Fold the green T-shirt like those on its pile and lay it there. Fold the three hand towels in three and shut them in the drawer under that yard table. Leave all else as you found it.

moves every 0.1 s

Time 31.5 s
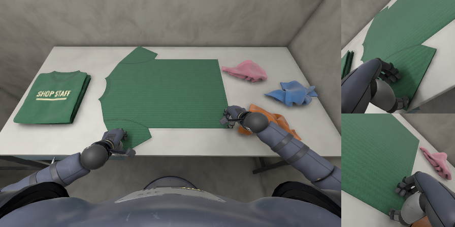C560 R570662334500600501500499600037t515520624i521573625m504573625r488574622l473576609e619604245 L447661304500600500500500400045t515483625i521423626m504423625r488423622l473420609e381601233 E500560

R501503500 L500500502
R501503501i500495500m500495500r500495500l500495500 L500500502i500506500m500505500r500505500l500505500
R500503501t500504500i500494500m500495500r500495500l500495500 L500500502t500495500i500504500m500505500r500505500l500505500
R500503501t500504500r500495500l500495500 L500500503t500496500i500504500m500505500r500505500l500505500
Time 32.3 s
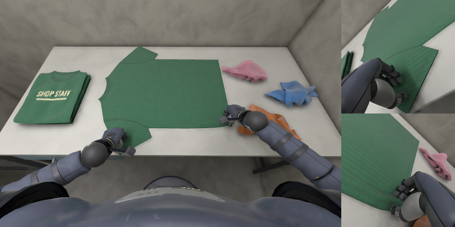C560 R570662335500600501500499600017t515530624i521562626m504562625r488561622l472563609e618604246 L447661305500600500500500400020t515471625i521437625m504436625r488435622l473433609e381601234 E500560

R500503500t500505500i500493500m500495500r500494500l500495500 L501500502t500495500i500505500m500505500r500505500l500505500
R500503500t500505500i500493500m500495500r500494500l500495500 L501500502t500495500i500505500m500505500r500505500l500505500
R501504501t500505500i500493499m500495500r500494500l500495500 L500500502t500495500i500505500m500505500r500505500l500505500
Rt500506500i500492499m500495500r500494500l500495500 L500500503t500495500i500505500m500505500r500505500l500505500
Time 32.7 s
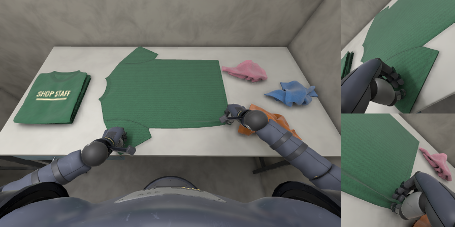C560 R570662336500600501500499600007t515534625i521555626m504556626r488554622l472557609e618605246 L447661306500600500500500400008t515466625i521443626m504442625r488441622l472439609e382602235 E500560

R500503500t500506500i500492499m500495500r500494500l500495500 Lt500495500i500506500m500505500r500505500l500505500
Rt500507499i500493498m500494499r500494500l500495500 Lt500494500i500506500m500505500r500505500l500505500
R501503500t500508499m500494499l501495500 L500501501t500494500m500505500r500505500l500505500
Rt500504499i500498500m500494500 L500502501t500494498i500504498m500502499
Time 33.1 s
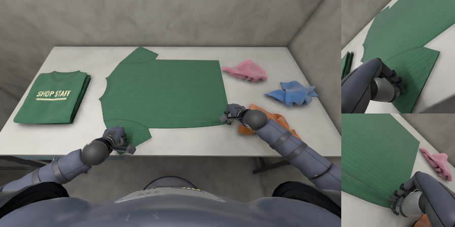C560 R570662336500600500500500600001t515536626i521551626m504552626r487547622l472551609e618605247 L447661307500600500500500400000t515460625i521448626m504448625r488448622l472445609e382602235 E500560

Rt501511497i499495498m500498499 L501502501t501484494i499510496m500504498r500506500l500506500
R501504499t502523492i498488496m501495497 L501502500t503474488i498516494m500507497
Rt504535485i498483492m501492495 Lt504470485i498519492m501508496
R501503499t504538482i498481491m501491495 L500501500
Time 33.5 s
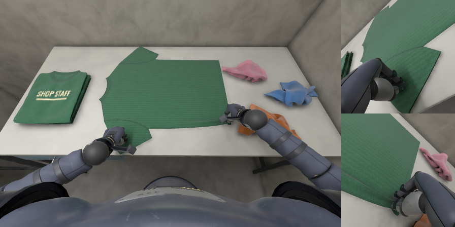C560 R570662336500600500500500600000t515537626i521552626m504551626r488547622l473549609e618605247 L447662307500600500500500400000t514453623i523450625m504450625r488453622l472451609e382602235 E500560

Lm501508496
Rt504536483
Rm500490495
hold
L500499499t505479489i498514494m500505497r500497500l499497501
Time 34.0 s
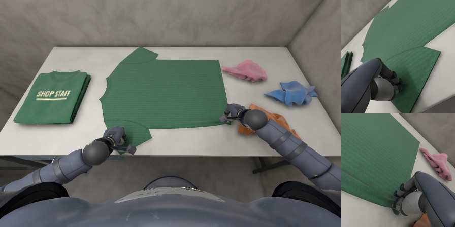C560 R570662336500600500500500600000t515538626i522552626m503551626r488547622l473549609e618605247 L447662307500600500500500400000t513453623i521451625m504450625r488454622l472451609e382602235 E500560

L500496496t503499498i500498500m500494500r499486502l498488502
L500496494t502521502i500480501m500482502r499477502l499476501
L500497494t502528502i499475501m499473502r499473500l501475499
L500499495t502526502i500477499m500480500r501480499l502484499
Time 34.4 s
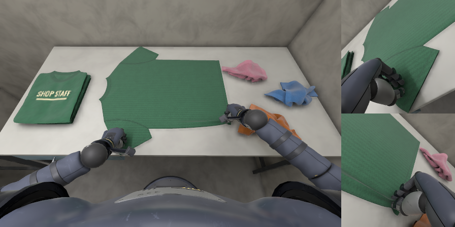C560 R570662336500600500500500600000t515538626i522552626m503551626r488547622l473549609e618605247 L447660304500600500500500400018t515468624i522437627m504433627r486432624l471430611e381601234 E500560

Lt500515500i499486498r501491498l502492499
L501500500i499494499l501496499
Lr500500499
hold
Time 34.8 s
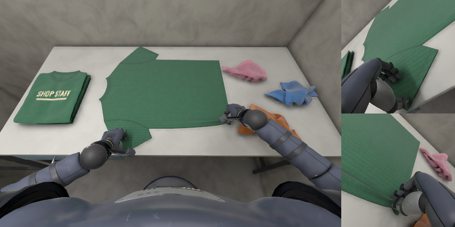C560 R570662336500600500500500600000t515538626i522552626m503551626r488547622l473549609e618605247 L447660304500600500500500400044t515483624i521423625m504423625r487423622l473421609e381601233 E500560

hold
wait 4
L500502500
L500505501
hold
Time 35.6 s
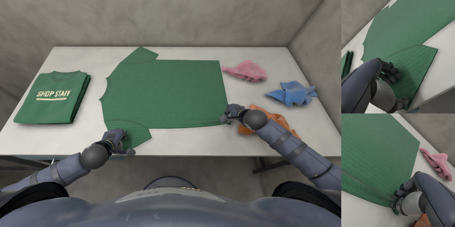C560 R570662336500600500500500600000t515538626i522552626m503551626r488547622l473549609e618605247 L447662304500600500500500400045t515483624i521423625m504423625r487423621l473421609e381601233 E500560

hold
L500501500
hold
L500502500
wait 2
L500502500
hold
Lm500499500
hold
L500503500
Lm500499501
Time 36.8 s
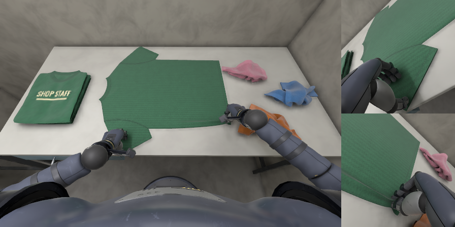C560 R570662336500600500500500600000t515538626i522552626m503551626r488547622l473549609e618605247 L447662304500600500500500400045t515483625i521423625m504423625r487423621l473421609e381601233 E500560

Lt500500501
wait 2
L500503500t500494500i500504500m500505500r500505500l500506500
L500502501
L500502502i500505500m500505500r500505500l500505500
L500502503t501494499i500504500m500505500r500505500l500505500
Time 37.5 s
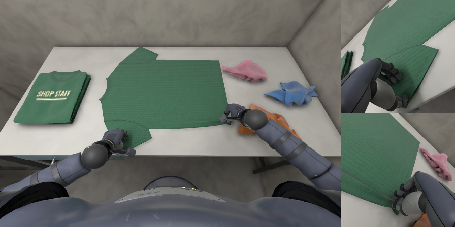C560 R570662336500600500500500600000t515538626i522552626m503551626r488547622l473549609e618605247 L447662304500600500500500400037t514479625i521427625m504428625r487427621l473426609e382602233 E500560

Lt501494499i500504500m500505500r500505500l500505500
L500502502i500504500m500505500r500505500l500505500
L500502502t500497500i500504500m500505500r500505500l500505500
L500502502t500497500i500504500m500505500r500505500l500505500
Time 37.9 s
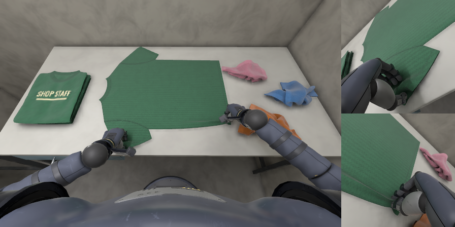C560 R570662336500600500500500600000t515538626i522552626m503551626r488547622l473549609e618605247 L447662305500600500500500400026t515474624i521432625m504433625r487434621l472432609e382602234 E500560

L500502502i500504500m500505500r500505500l500505500
L500502502t500497500i500504500m500505500r500505500l500505500
L500502502t500497500i500504500m500505500r500505500l500505500
L500502502t500496500i500504500m500505500r500505500l500505500
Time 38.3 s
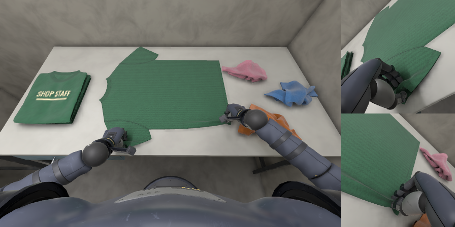C560 R570662336500600500500500600000t515538626i522552626m503551626r488547622l473549609e618605247 L447662306500600500500500400018t515471624i521436625m504439625r487440622l472439609e382602234 E500560

L500502502t500496500i500504500m500505500r500505500l500505500
Lt500496500i500504500m500505500r500505500l500505500
L500503501t500496500i500504500m500505500r500505500l500505500
Lt500496500i500504500m500505500r500505500l500505500
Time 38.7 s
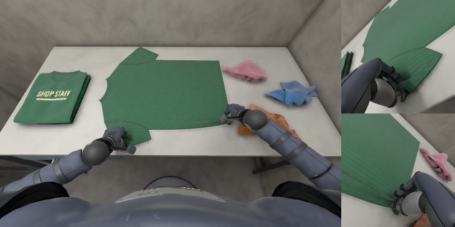C560 R570662336500600500500500600000t515538626i522552626m503551626r488547622l473549609e618605247 L447662307500600500500500400009t515467624i521442625m504444625r487446622l472445609e382602235 E500560

L500502500t500496500i500504500m500505500r500505500l500505500
Lt500495500i500504500m500505500r500505500l500505500
Lt500495500i500504500m500506500r500504500
Lt500494500i500505500m500506500
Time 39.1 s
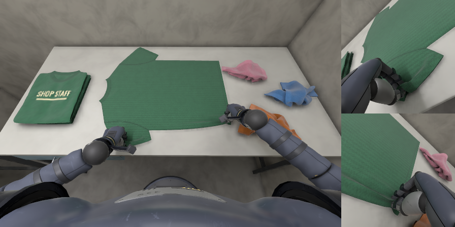C560 R570662336500600500500500600000t515538626i522552626m503551626r488547622l473549609e618605247 L447662307500600500500500400002t515464625i521446625m504449626r487452622l472451609e382602235 E500560

Lt500493499i500505499m500501499
Lt500497499i500506499
Lt501490497i500504498m500505498
Lt502478492i499510496m501509497
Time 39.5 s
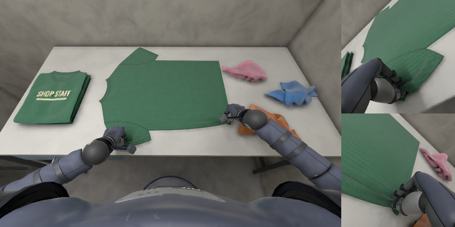C560 R570662336500600500500500600000t515538626i522552626m503551626r488547622l473549609e618605247 L447662307500600500500500400000t515464625i522448626m504449626r487453622l472451609e382602235 E500560

Lt503468486i498515493m501512495
L500503499t504464483i498516492m502512494
hold
Li499517492
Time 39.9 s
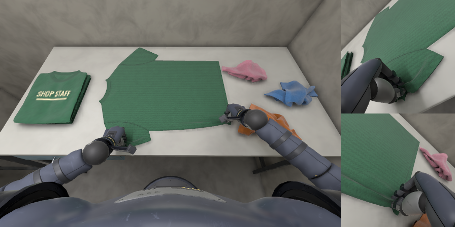C560 R570662336500600500500500600000t515538626i522552626m503551626r488547622l473549609e618605247 L447662307500600500500500400000t515462625i521448626m502452626r487453622l472451609e382603235 E500560

hold
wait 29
L500502500
R501501500 L500498502
R501499500 L500492504
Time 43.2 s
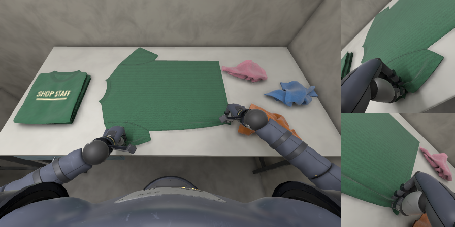C560 R570661336500600500500500600000t515538626i522552626m503551626r488547622l473549609e618605247 L447661307500600500500500400000t515461625i520447626m502452626r487453622l472451609e382602235 E500560

R501495501 L500485507500500499500
R501492502 L500480509
R501490503 L500477511
R500490503 L500475515
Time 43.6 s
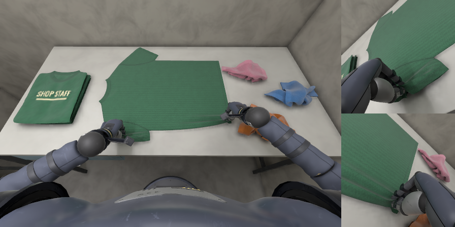C560 R570658337500600500500500600000t514539625i522552626m503551626r488547622l473549609e619604247 L447652312501600500500500400000t515461625i520447626m502452626r487453622l472451609e381601239 E500560

R500491504498500500500 L500475517
R501491505497500500500 L500476518
R501492506497500500500 L500478520
R500493506497500500500 L500480521
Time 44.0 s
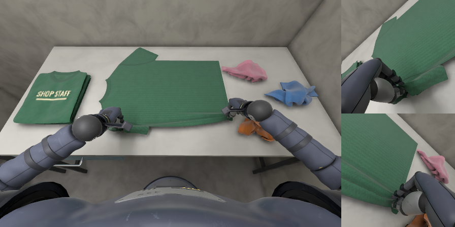C560 R571654339500600496500504600000t514539625i522552626m503551626r488547622l473549609e619603251 L447641320501600500500500400000t515461625i520447626m502452626r487453622l472451609e382601246 E500560

R500494507496500500500 L500481522
R501494508496501500500 L500482524
R501495509496501500500 L500484525
R500495509496500500500 L500486526
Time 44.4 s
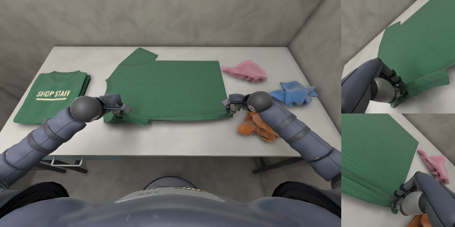C560 R571652342500599490501510599000t514539625i522552626m503551626r488547622l473549609e618603256 L447634331501600500500500400000t515461625i520447626m502452626r487453622l472451609e384603255 E500560

R500495510495500500500 L500487527
R500496511495500500500 L500489527
R501497512495500500500 L500491528
R501498512495500500500 L500493528e509498522
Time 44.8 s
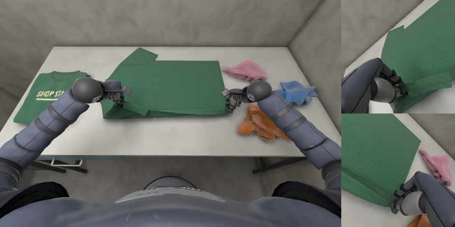C560 R571650347500598482501518598000t514539625i522552626m503551626r488546622l473549609e615603263 L447629343501600500500500400000t515461625i520447626m502452626r487453622l472451609e389603265 E500560

R500499512494500500500 L501497529499500500500e510498522
R500500511494500500500 L500501529498499500500
R500502511494500500500 L500506529498500500500
R500504511494500500500 L500510528498500500500
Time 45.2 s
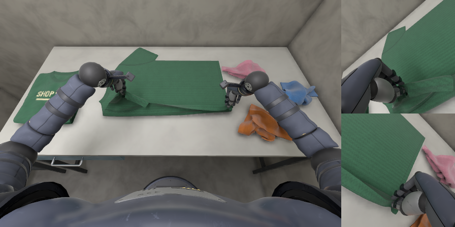C560 R571651352500596473501527596000t514539625i522552626m503551626r488546622l473549609e611603270 L447631356501600496500496400000t515461625i520447626m502452626r487453622l472451609e394603274 E500560

R500504510494500500500 L500513527497500500500
R500504509494500500500 L500514526497500500500
R500505509494500500500 L500515525498500500500
R500505509495500500500 L500516525498500500500
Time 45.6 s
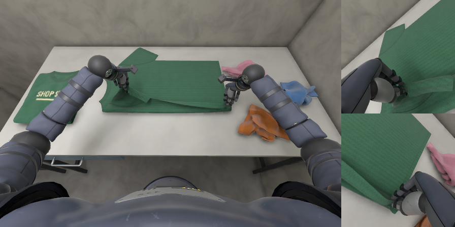C560 R571653355500593464500536593000t514539625i522552626m503551626r488547622l473549609e607603277 L447637367501600492500492400000t515461625i520447626m502452626r487453622l472451609e400603282 E500560

R500505508495500500500 L500517524497500500500
R501505508495500500500 L500518524498500500500
R500506508496500500500 L500519523498500500500
R500506507496500500500 L500520522498500500500
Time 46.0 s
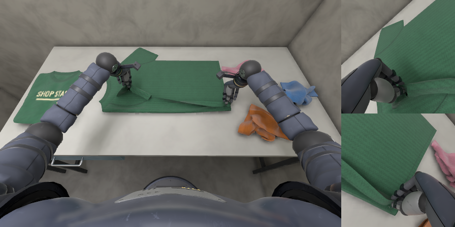C560 R571655359500590457500543590000t514539625i522552626m503551626r488546622l473549609e603603283 L447645378501599487500487401000t515461625i520447626m502453626r487453622l472451609e407603288 E500560

R500506506496500500500 L500520521498500500500
R500506506496500499500 L500521519498499501500
R500506506496500500500 L501520517498499501500
R501505505497500500500 L501518515499500500500
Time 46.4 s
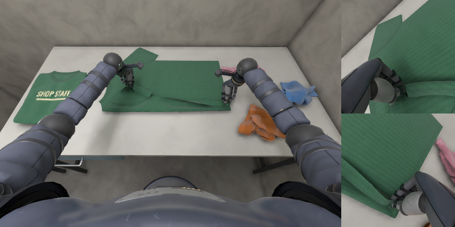C560 R571657361500587452500548587000t514539625i522552626m503551626r488547622l473549609e599602287 L447655386500599483501483401000t515461625i520447626m502453626r487453622l472451609e415602295 E500560

R500504503498500500500 L500515511499500500500
R500503502 L499510507
L500505504500500500500
hold
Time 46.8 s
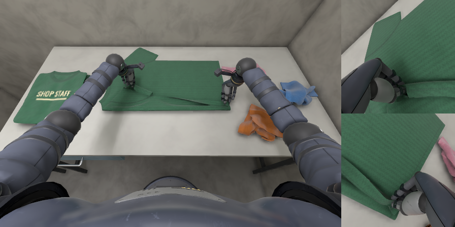C560 R571659362500587450500550587000t514539625i522552626m503551626r488546622l473549609e597602289 L447659389500598482501482402000t515461625i520447626m502452626r487453622l472451609e420601298 E500560

R500500500
R500500500499500500500
hold
hold
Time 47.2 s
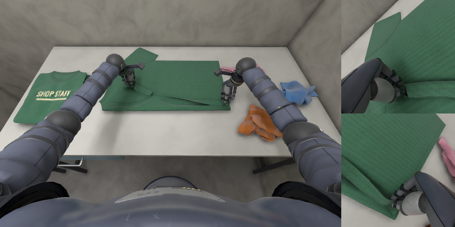C560 R571659362500586450500550586000t514539625i522552626m503551626r488546622l473549609e597602289 L447658389500598482501482402000t515461625i520447626m502452626r487453622l472451609e420601298 E500560

hold
R500500501504500500500t504534483i497480491r500501500 L500500501501500500500t504467484m503509495l500499500
R500500502507500500500t503523490i498489495m501498497r499507500l498506501 L500500503503500500500t503478490i500509495m502502497r500494501l498494501
R500500502507499500500t501500498i499508501m501511500r499517501l498517501 L500500503504500500500t501500498i500493499m501489500r499485501l498485501
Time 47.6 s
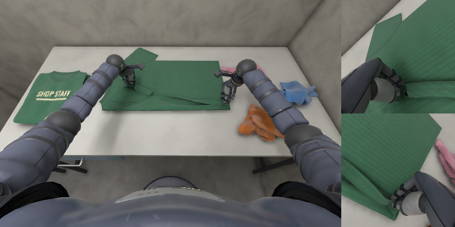C560 R571659363500590456500544590000t514540625i521553626m503552625r487550622l472552610e598602287 L447658390501599485501485401000t516460624i521446626m504450626r487450622l471448610e419601298 E500560

R500499502507500500500t500483500i499518500m501516500r499524500l500520501 L500500503504500500500t500516500i500484500m500479500r499478500l500479500
R500499502508500500500t501479500i500518500m501519500r500518500l500518499 L499500503504500500500t499521501i500482500m500483500r500484499l501483500
R500499503508500500500i500515499r501510499l501510499 L499500503504501500500t499519501i500485500m500487499r501492499
R500500502508500500500t500493500i500506499m500506500r501504499l501506499 L500500503504500500500t500508500i500494499m500493499r501494500l501494499
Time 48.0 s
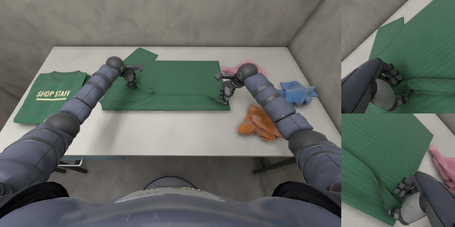C560 R571658364500594466500534594036t515521624i521572626m504572625r487571622l472573610e601604283 L447659391500600491500491400035t515479625i521427626m504430625r487431622l471429610e419602296 E500560

R500499502508500500500t500499500 L500499504504500500500t500501500m500496500l501496499
R500500502507500500500 L500499503504500500500i500501500
R500500502507500500500 L500500503504500500500
R499500502508500500500 L500501503504500500500
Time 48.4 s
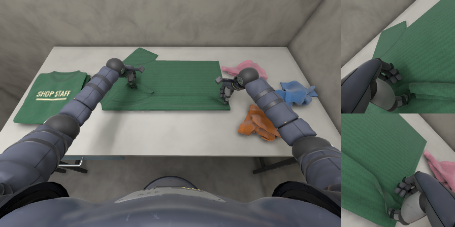C560 R571659365500597478500522597036t515521625i521572625m504572625r487573621l473574609e603605279 L447658393500600497500497400036t515479625i521428625m504427625r487427622l472425609e418603295 E500560

R500499502507500500500 L500500503503500500500
R500499501504500500500 L500500502502500500500
hold
L500500500
hold
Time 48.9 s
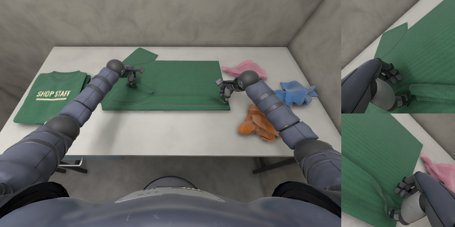C560 R571658366500599483500517599036t515521625i521572625m504572625r487573621l473574609e604606277 L447658394500600500500500400036t515479625i521428625m504427625r487427622l472425609e418603295 E500560

R500501500
R500502502502500500500 L500501501501500500500
R500502504505499500500 L501502503502500500500
R501503506508499500500 L502504506503500501500
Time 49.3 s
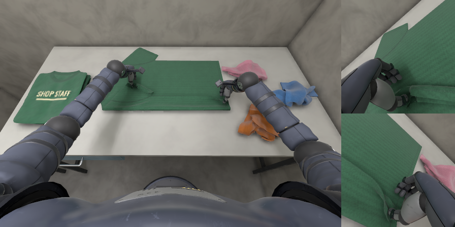C560 R571659368500599488499512599036t515521625i521572625m504572625r487573621l473574609e604606276 L447659395500600502500502400036t515479625i521428625m504427625r487427622l472425609e419604294 E500560

R502504509510500500500 L503504508504500501500
R501504512510500500500 L504502510505500500500
R501503515508500500500 L504501512505500500500
R501501517506500500500 L503501513505500500500
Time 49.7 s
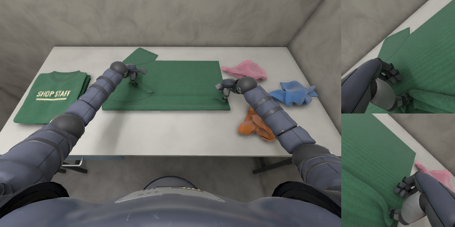C560 R571660374500600501499499600036t515521625i521572625m504572625r487573621l473574609e603608275 L449660400499600509500509400036t515479625i521428625m504427625r487427622l472425609e422604296 E500560

R501499518504500500500 L504501513505500500500
R501499518503500500500 L504500513504500500500
R500499518503500500500e495496512 L503498514504500500500
R500496516502500500500 L503495514505500500500
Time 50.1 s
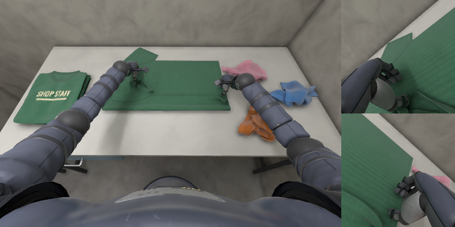C560 R571660382500600506499494600036t515521625i521572625m504572625r487573621l473574609e600607279 L450659406500599515500515401036t515479625i521428625m504427625r487427622l472425609e426602299 E500560

R501491513502500500500 L501491513504500500500
R500487509 L500486510503500500500
R500483506 L500484506502500500500
R500483503 L500484503502500500500
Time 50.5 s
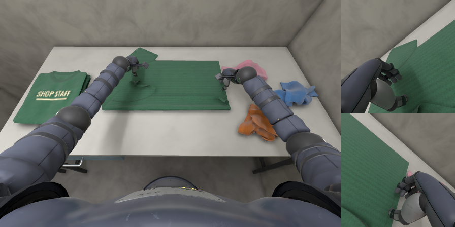C560 R572654386500600507499493600036t515521625i521572625m504572625r487573621l473574609e599605283 L451653410500598520500520402036t515479625i521428625m504427625r487427622l472425609e427600301 E500560

R500484502 L500485503
R500488501 L500489502
R500492500 L499492501
R500496500 Le495497501
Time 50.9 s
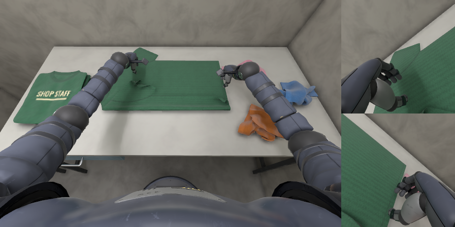C560 R572649386500600507499493600036t515521625i521572625m504572625r487573621l473574609e600604283 L450649411500598520500520402036t515479625i521428625m504427625r487427622l472425609e426599301 E500560

L500498500
hold
hold
R500500497t500505500i500495500m500496500r500496500l500497500 L497500495t500495500i500504500m500504500r500505500l500505500
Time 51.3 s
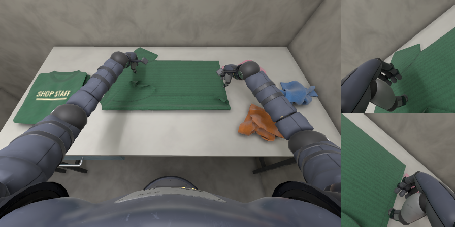C560 R572649386500600507499493600036t515521625i521572625m504572625r487573621l473574609e600604283 L450649411500598520500520402036t515479625i521428625m504427625r487428622l472425609e425598302 E500560

R500500495t500506500i500489500m500489500r500489500l500489500 L493500489499500500500t500494500i500511500m500511500r500506500l500511500
R500500492499501500500t500506500i500492500m500495500l500490500 L489500482498500500500t500494500r500506500l500505500
R499500489t500505500i500494500m500494500r500495500l500495500 L487500478498500500500t500495500i500506500m500505500r500506500l500505500
R499500486499500500500t500505500m500497500r500498500l500498500 L484501474497500500500t500495500i500502500m500502500r500505500l500503500
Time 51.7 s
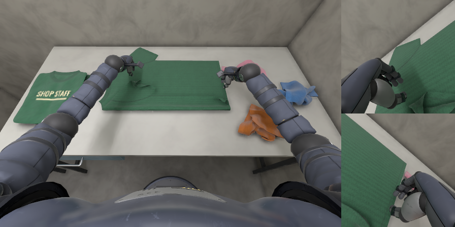C560 R571649382500600506500494600020t515529625i521563626m504564626r487563621l472565609e602604281 L445649402499598518500518402018t515471625i521438625m504437625r487436622l472434609e418602296 E500560

R499500485t500501500m500499500 L483500471496500500500t500498500i500501500
R499501485498500500500t500506498i500496499m500498499 L483500470496500500500t500493498i500505499m500503499
R498501485t500502500i500499500m500499500 L483500470495500499500t500498500i500501500m500501500
R498501484498500500500 L483500470495500499500i500499500
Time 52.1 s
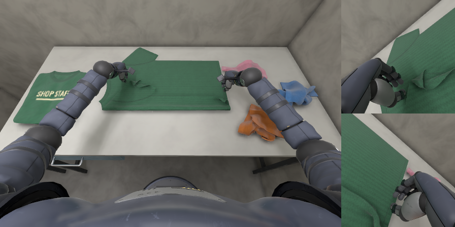C560 R571649375500600504500496600013t515533624i521560625m504562625r487562621l472564609e605605277 L438649389500599512500512401012t515467624i521441625m504439625r487438622l472436609e406604286 E500560

R498501484 L484500469495500500500
R498501483 L485500469495500500500
R499501483498500500500 L485500469496500500500
R498502483 L486501469495500500500
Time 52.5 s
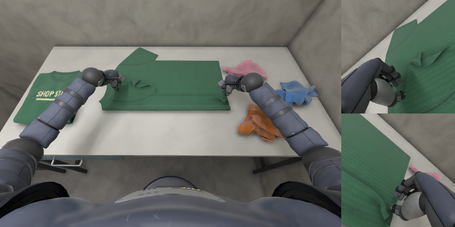C560 R570650368500600502500498600014t515532625i521561626m504561626r487562621l472564609e608606272 L431649375500600505500505400014t515468625i521439625m504439625r487438622l472436609e396604277 E500560

R497503482498500500500 L486502470495500500500e479492481
R497507482 L487506471496500500500
R498511483 L488512472
R498515485 L491517476
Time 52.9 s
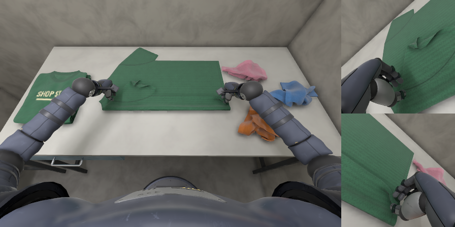C560 R569654360500600500500500600014t515532625i521561626m504561626r487562621l472564609e610607266 L426653362500600501500501400014t515468625i521439625m504439625r487438622l472436609e388602267 E500560

R497516488 L494519482
R498514491 L496517487
R498510494 L497512492
R499506497 L498507496
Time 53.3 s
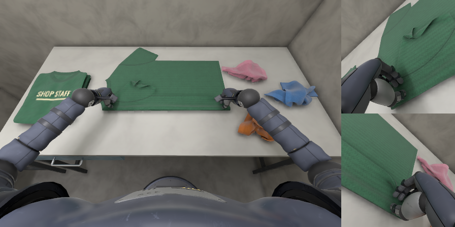C560 R568659356500600500500500600014t515532625i521561626m504561626r487562621l472564609e610608262 L424659356500600501500501400014t515468625i521439625m504439625r487438622l472436609e386603261 E500560

hold
hold
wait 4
R500502500 L501502500
R501507500 L501506500
